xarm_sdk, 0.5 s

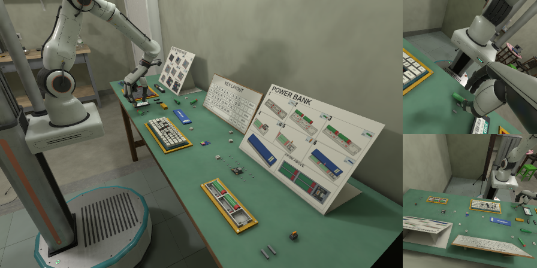R 416 131 84, 2 -2 -100, -99 -11 -2, 32, tips 21 40 177, 34 93 178, 9 93 178, -14 57 94, -30 55 85. Base. Camera 158 -1123 557, 40 77 -50, 88 -48 -3
arm.set_servo_cartesian([415.8, 130.9, 84.3, -179.0, -1.2, -83.7])
arm.set_gripper_position(200)
arm.move_thumb(21.3, 39.9, 176.6)
arm.move_index(33.5, 93.4, 178.2)
arm.move_middle(8.9, 93.3, 178.4)
arm.move_ring(-13.9, 56.8, 94.1)
arm.move_little(-30.1, 55.2, 84.7)
base.move(0.0, 0.0, 0.0)

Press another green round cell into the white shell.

arm.set_servo_cartesian([409.8, 136.7, 46.5, -179.4, -0.3, -84.2])
arm.set_gripper_position(202)
arm.move_thumb(21.4, 39.8, 176.7)
arm.move_index(33.6, 93.8, 178.2)
arm.move_middle(9.0, 93.3, 178.4)
arm.move_ring(-14.0, 56.9, 94.1)
arm.move_little(-29.5, 55.2, 85.1)
base.move(-0.1, 0.0, 0.0)
